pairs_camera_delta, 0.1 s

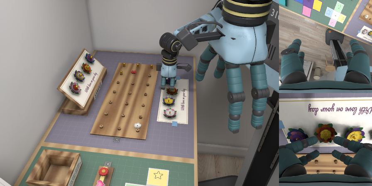R 125 -21 1142, 2 78 62, -16 62 -77, 30, tips 19 -23 110, 19 23 110, -19 22 109, -19 -22 109. L 144 3 434, 2 78 62, -20 -60 77, 112, tips 19 66 131, 19 -66 131, -19 -66 131, -19 66 131. Base. Camera 715, -2 -78 -62

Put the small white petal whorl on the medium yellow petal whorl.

R: position x=-12 y=+2 z=-19 rotation rx=+0.1 ry=+2.4 rz=+1.8 grip=-7 thumb thumb_x=+0 thumb_y=+4 thumb_z=+0 index index_x=+0 index_y=-4 index_z=+0 middle middle_x=+0 middle_y=-3 middle_z=+1 ring ring_x=+0 ring_y=+3 ring_z=+1 | L: position x=+0 y=+0 z=+0 rotation rx=+0.0 ry=+0.0 rz=+0.1 | base forward=+0 left=+0 turn_left=+0.0
